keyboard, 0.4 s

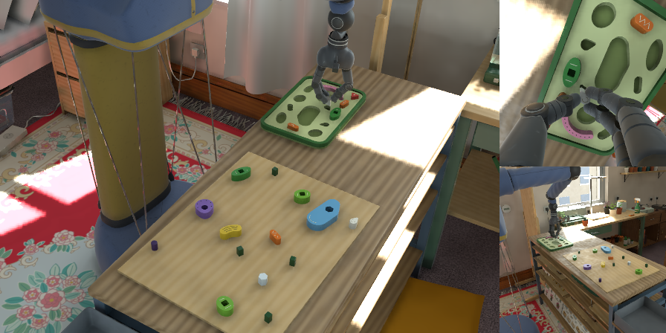R 265 1126 1750, -3 100 -1, -99 -3 17, 5, tips 0 -14 176, 15 14 178, -15 12 178. Base. Camera 1185, 1 63 78, 100 -1 0

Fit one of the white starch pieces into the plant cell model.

> f8 e1 x5
